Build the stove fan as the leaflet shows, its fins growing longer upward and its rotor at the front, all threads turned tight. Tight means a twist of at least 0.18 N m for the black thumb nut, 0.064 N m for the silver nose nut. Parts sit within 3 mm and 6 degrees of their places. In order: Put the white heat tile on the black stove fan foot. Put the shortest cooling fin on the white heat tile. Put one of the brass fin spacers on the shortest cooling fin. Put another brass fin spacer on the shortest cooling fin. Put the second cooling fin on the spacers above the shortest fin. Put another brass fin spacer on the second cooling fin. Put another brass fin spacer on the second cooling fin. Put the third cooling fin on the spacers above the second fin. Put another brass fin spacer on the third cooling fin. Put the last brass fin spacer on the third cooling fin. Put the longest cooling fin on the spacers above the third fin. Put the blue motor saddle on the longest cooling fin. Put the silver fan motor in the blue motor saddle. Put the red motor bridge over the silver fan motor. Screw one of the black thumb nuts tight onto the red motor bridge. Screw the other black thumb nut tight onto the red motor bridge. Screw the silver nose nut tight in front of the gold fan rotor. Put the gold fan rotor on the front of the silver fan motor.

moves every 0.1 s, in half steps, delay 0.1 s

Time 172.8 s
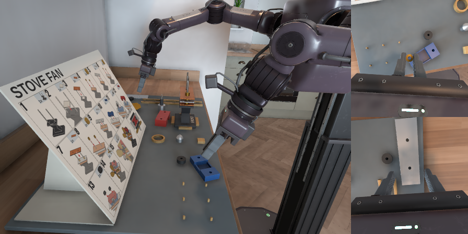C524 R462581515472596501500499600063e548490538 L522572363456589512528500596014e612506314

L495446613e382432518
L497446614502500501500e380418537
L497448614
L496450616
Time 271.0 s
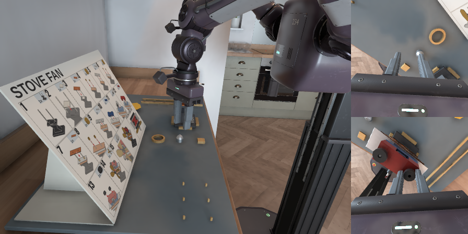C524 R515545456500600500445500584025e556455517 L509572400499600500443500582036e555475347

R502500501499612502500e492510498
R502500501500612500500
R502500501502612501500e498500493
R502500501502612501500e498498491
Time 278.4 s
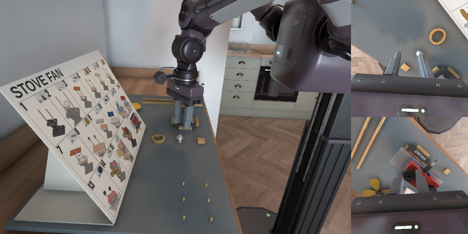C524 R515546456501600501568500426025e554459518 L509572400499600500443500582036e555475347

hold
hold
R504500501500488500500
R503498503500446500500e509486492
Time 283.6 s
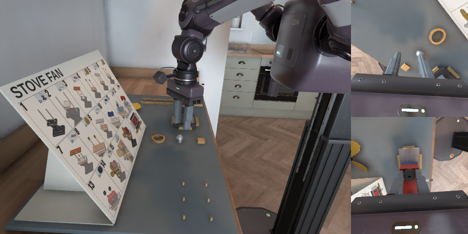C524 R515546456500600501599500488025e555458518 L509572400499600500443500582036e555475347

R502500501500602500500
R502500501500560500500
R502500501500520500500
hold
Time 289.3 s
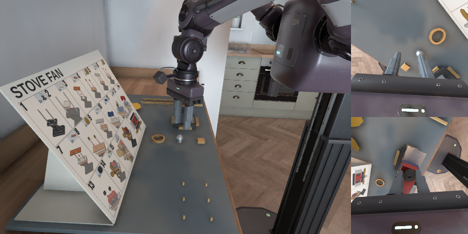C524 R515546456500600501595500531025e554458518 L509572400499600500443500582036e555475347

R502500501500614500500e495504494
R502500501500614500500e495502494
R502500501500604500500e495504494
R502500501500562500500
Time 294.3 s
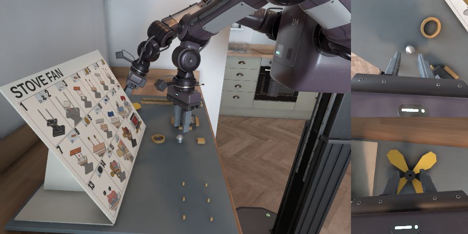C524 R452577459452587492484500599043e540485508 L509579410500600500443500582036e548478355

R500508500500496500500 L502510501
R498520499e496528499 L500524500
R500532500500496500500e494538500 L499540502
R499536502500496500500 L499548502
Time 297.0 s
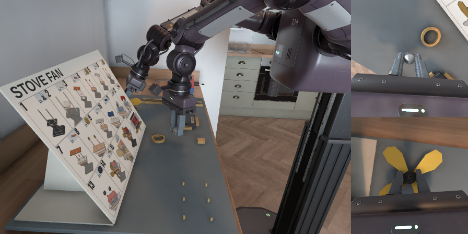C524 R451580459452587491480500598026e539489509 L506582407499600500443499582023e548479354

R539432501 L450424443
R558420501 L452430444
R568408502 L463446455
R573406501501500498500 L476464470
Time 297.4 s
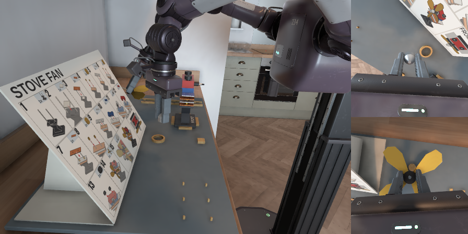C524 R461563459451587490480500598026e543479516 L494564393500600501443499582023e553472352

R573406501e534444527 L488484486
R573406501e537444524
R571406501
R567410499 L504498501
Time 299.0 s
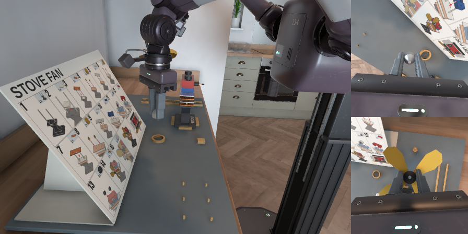C524 R486528458452587491480500598026e558458528 L491561391500600500443500582023e553471352

hold
R504496501
B497499500
B489497500
B477495500
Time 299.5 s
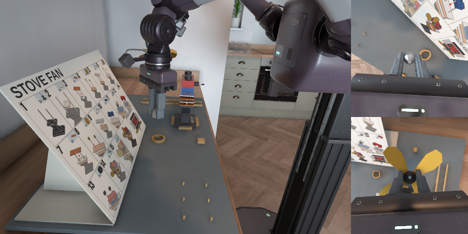C524 R486528458452587491480500598026e558458528 L491561391500600500443500582023e554471352

B465492500
B455490499
B447488499
B441487499
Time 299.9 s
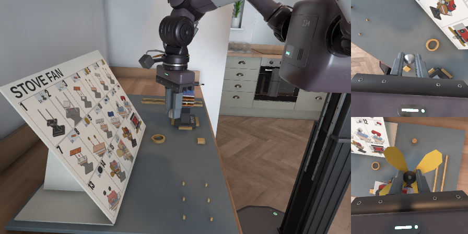C524 R500528461452587491480500598026e573458531 L505561394500600500443500582023e568470355

B439486499
L500502500 B440486499
B443487500
B447488500
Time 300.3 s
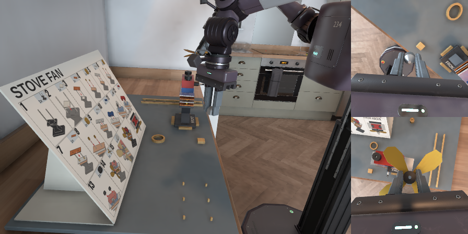C524 R528528467452587491481500598026e600458537 L533560400499600500443500582023e594471361

B454489499
B463491499
B474494500
B486497500
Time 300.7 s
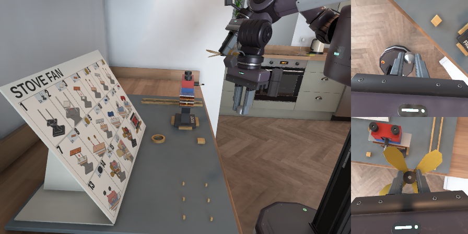C524 R549528472452587491481500598026e621458541 L554560405499600500443500582023e615471366

hold
hold
hold
hold
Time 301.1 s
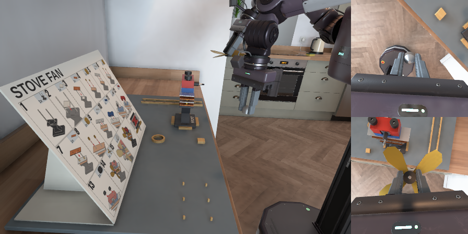C524 R552529473452587491481500598026e624458541 L556561405500600500443500582023e618471367

hold
hold
hold
hold
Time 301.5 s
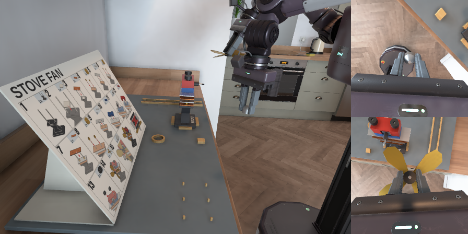C524 R553528473452587491481500598026e624458542 L557560405499600500443500582023e619471366

hold
hold
R501500496505488506500 L499492502502490509500
R498502491512476510500 L493484504501476517500
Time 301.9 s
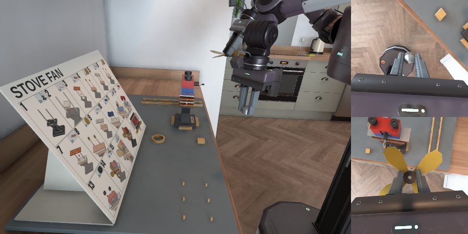C524 R552529473452587491481500598026e624458542 L557561405500600500443500582023e619471366

R494508484520462517500 L486476506505462526500
R490514478528448523500 L477472508510450535500
R488518478532444524500 L473470506515446540500
R486518477534444525500 L473468506519446541500
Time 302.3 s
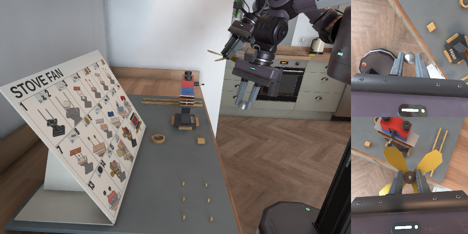C524 R550531469445583489455481587026e624458540 L553556406480598502424484563023e623472359

R488518478536444527500e496492478 L474466509523446540500e524510470
R489518480537446528500 L474464509528448540500
R489518482539448529500 L474464509532450539500
R489520480542450527500 L474464509535452538500
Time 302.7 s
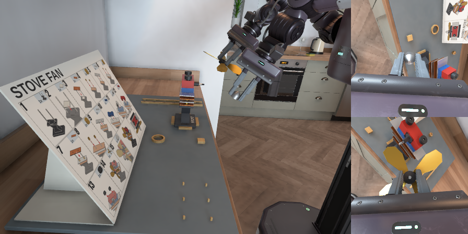C524 R546535464435574486431450552026e624456536 L546549407450587504416451524023e630475351

R489520480544452528500 L472464508538456539500
R489520480546452528500 L475464507542458540500
R491520481547454531500e490506465 L477462508547462539500
R491518483547458531500e479524481 L476462510549466538500e511524485
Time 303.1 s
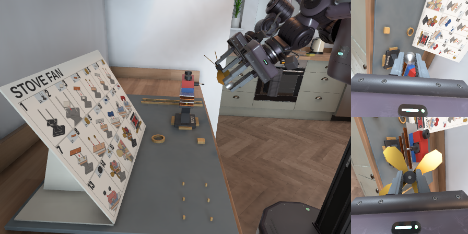C524 R543540459426565483434425504026e622455529 L540542409426567505434428478023e634480345

R491520483550460530500e473532486 L476460510551470538500
R488520484551460530500e474532482 L476462511551474538500
R491520483553462533500e477530478 L476464510553478539500
R491520481553466533500e482522469 L478462510555482538500
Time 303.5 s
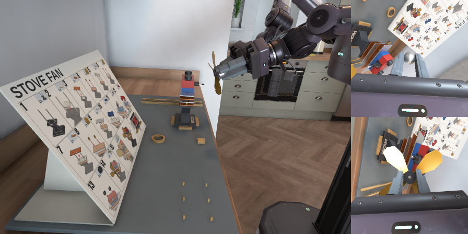C524 R540545454418553481459421455026e618460525 L534533411409540506465431436023e637486341

R488518484550470530500e488512457 L479460508555488538500
R486514485542474525500 L479464508555492538500
R486508492528484517500 L486472506543496530500
R484502497516492509500 L489480507529498521500e475524513
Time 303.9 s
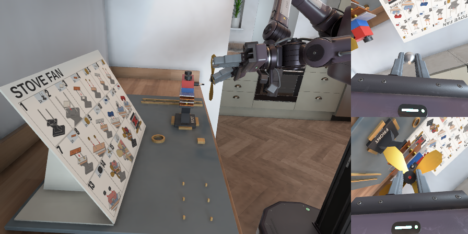C524 R537549450412542478490438422026e615462516 L529526412401511506490459409023e636492340

R491500502 L496486507515500513500e484522510
L500494506505500506500
L503494503
hold
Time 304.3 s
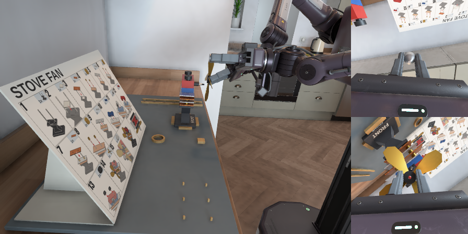C524 R534550449411540478495444417026e615463513 L527524413400500506494472404023e633496342

hold
hold
L501500504
R501500504
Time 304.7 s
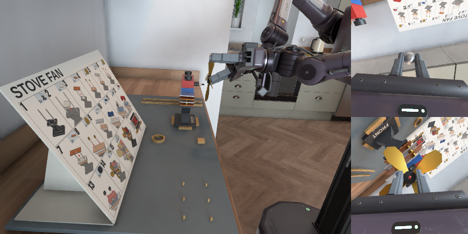C524 R535550449411540478495444417026e615463513 L527523413400500506494472404023e633496342

hold
hold
hold
R501508490
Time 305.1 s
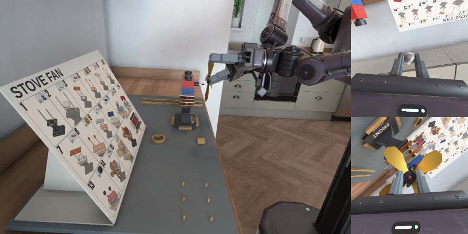C524 R534550450411540478495444417026e615463513 L527524413400500506494472404023e633496342

R498518480
R495518482
R495510488
R499502496
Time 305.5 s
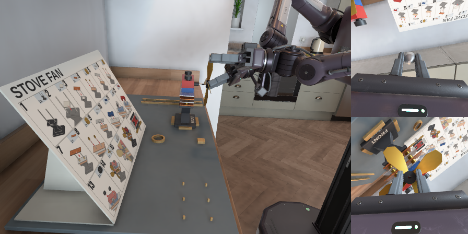C524 R533554446411540478495444417026e614466510 L527524413400500506494472404023e633496342

R502498501
hold
R503498503
hold
R499498502
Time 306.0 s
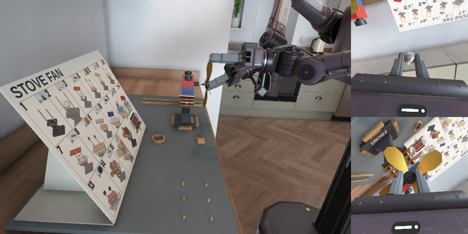C524 R533554445411540478495444417026e613467509 L527524413400500506494472404023e633496342

R497498503
R493498504501500502500
R486496504
R484498504500500500500
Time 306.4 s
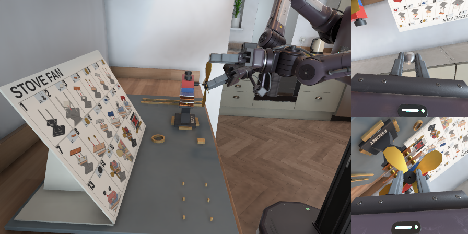C524 R531554446411540478495444417026e613467509 L527524413400500506494472404023e633496342

R484498504
R487498502
R493498502
hold
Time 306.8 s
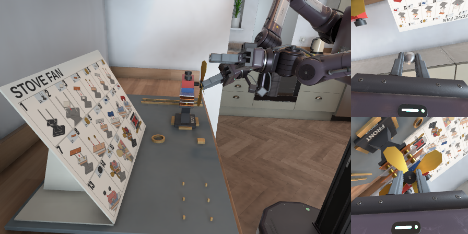C524 R528554446411540479495444417026e613468508 L527524413400500506494472404023e633496342

hold
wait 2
R501498502500500500510
R501498502500500500508
hold
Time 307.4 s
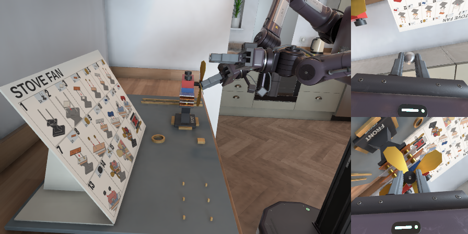C524 R527554446411540478495444417026e613468508 L527524413400500506494472404023e633496342

hold
hold
hold
hold
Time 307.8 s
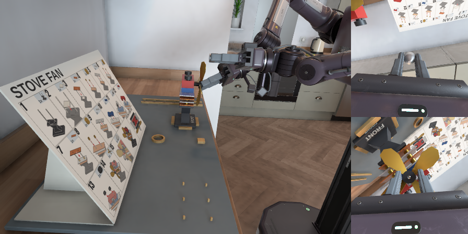C524 R527554446411540478495444417034e613468508 L527524413400500506494472404023e633496342

hold
R513496504
R525494506 L503500503502500501500
R538492512496502501500 L507504512513500500500
R547488523490504499500 L508510521527500500500
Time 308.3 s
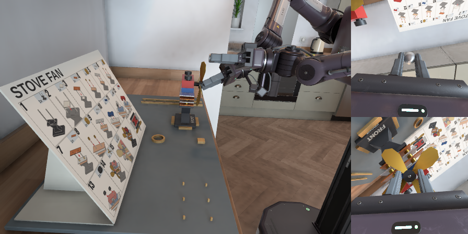C524 R529554446411540478495445417034e613467509 L527524413400500506494472404023e632496342

R544482555477510493500 L510518535546500499500
R538478589461518490500 L514528544559500497500e465526525
R533474610451522489500 L515534548566500497500e462530530
R533476619448522486500 L515536548570500498500e464540535
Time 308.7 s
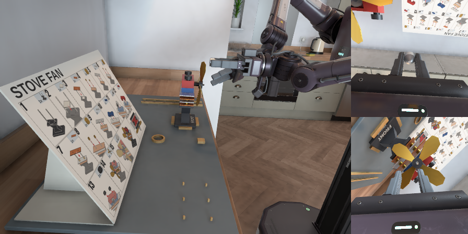C524 R539550457411540478486431429034e616462522 L529528419400500506494505400023e627500346

R533476619448524486500 L516538544570500496500e469546532
R532478610450522487500 L515538540568500497500e473548536
R527482583461518490500e555524609 L515540540570500498500e473550542
R519490556475512494500e539538585 L515542540570500498500e475552541
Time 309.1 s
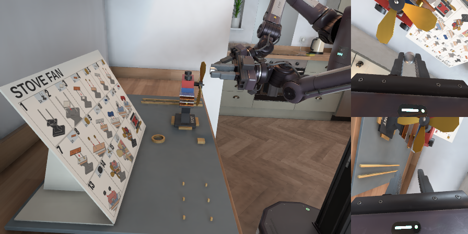C524 R546545483411540478469412465034e628460551 L531537429400500506495556417023e620510353

R508496530486506498500e520526546 L513542539570500498500e482556540
Re503510511 L511542539568500497500e486556540
L509538534564500496500e491552537
L504532528555500498500e495544532
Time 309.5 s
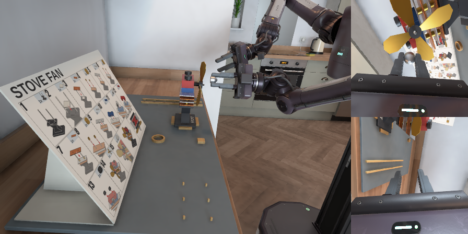C524 R548544491411540478465409478034e634466563 L534547438400500506497591458023e616522362

L498520520536500498500
L493508510517500499500
L495502503
L500500500
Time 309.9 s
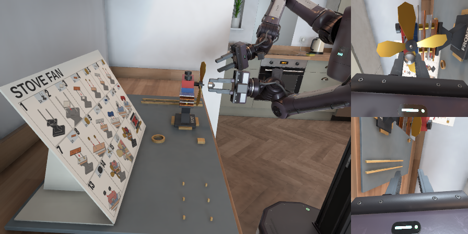C524 R548544491411540478465409478034e634466563 L533552443400500506499599486023e615528367

L502498499500500500500
hold
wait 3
R502498499 L503498497
hold
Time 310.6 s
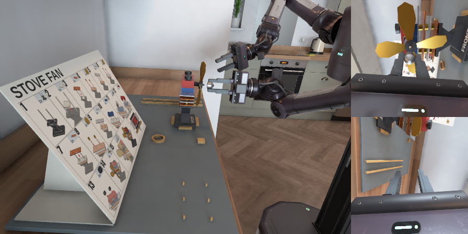C524 R548544491411540478465409478034e634466563 L533552443400500506499599486023e615528367

hold
hold
L502500513
L501502523
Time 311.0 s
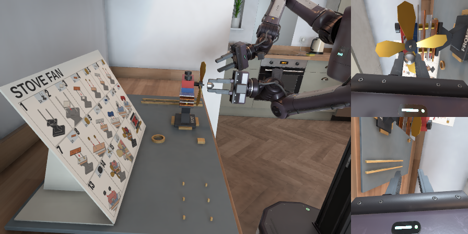C524 R548544491411540478465409478034e634466563 L532552443400500506499599486023e616528367

L498504520
L496502513
L498500506
L502498501
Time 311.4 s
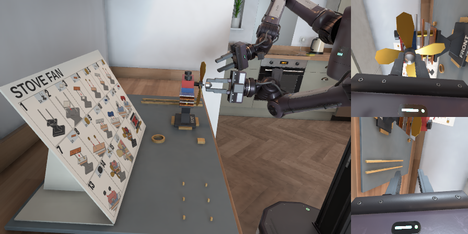C524 R548544491411540478465409478034e634466563 L531553447400500506499599486023e614530370

hold
hold
L498498499502500501500
L494498500
L492500500
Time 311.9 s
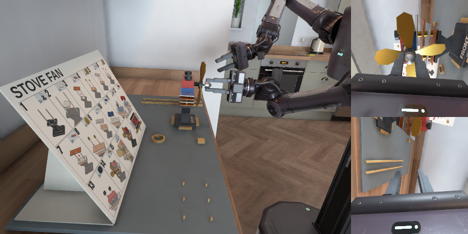C524 R548544491411540478465409478034e634466563 L531553447400500506499599487023e614530371

L492500500e497494503
hold
hold
hold
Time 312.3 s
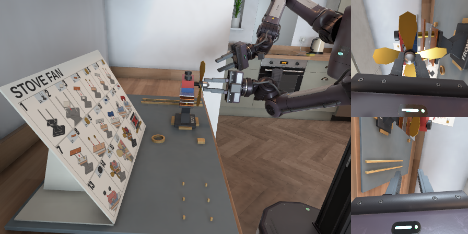C524 R548544491411540478465409478034e634465563 L529553447400500506499599487023e614529371

hold
L500500500453500503500
L500500500405500505500e479458508
L500498500388500504500e474442511
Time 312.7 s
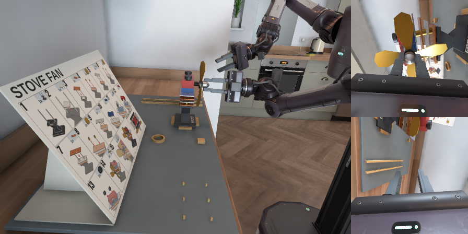C524 R548544491411540478465409478034e634465563 L529553447400499506497593464023e613528372

L500498500388500506500
L500500500388500506500
L500498500388500506500e489474509
L500498500388500506500e501494498
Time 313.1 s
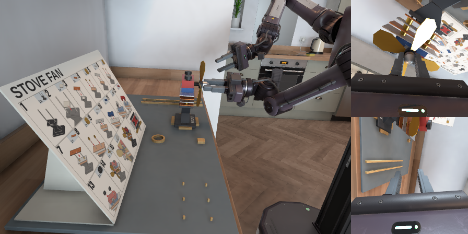C524 R548544491411540478465409478034e634466563 L529553447400499506494543410023e608516375

L500500500388500506500e503502497
L500500500388500506500e503502497
L500500500386500505500e501500498
L499500502386500503500e501500496
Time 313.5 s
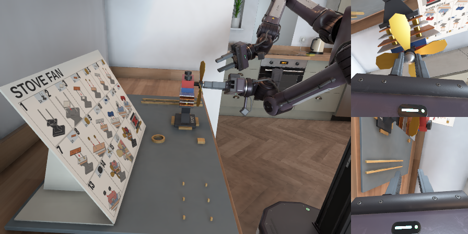C524 R548544491411540478465409478034e634465563 L529553447400499506495451413023e608515375

L499500502388500504500e498500499
L501500502388500506500e502500499
L501500502386500505500e503504497
L499500502386500503500e501500496
